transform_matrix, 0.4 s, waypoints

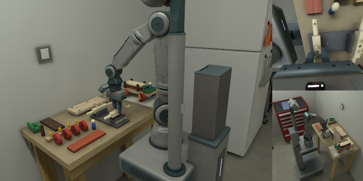R 348 33 82, 0 -1 -100, 100 0 0, 23. Base. Camera -415 743 575, 62 -71 -35, -76 -64 -5
matrix: 0.002 1.000 -0.001 0.348 1.000 -0.002 -0.006 0.033 -0.006 -0.001 -1.000 0.082; gripper: 0.023
base: 0.000 0.000 0.000

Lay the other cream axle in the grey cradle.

matrix: 0.001 1.000 -0.002 0.349 1.000 -0.001 -0.006 0.032 -0.006 -0.002 -1.000 0.077; gripper: 0.000
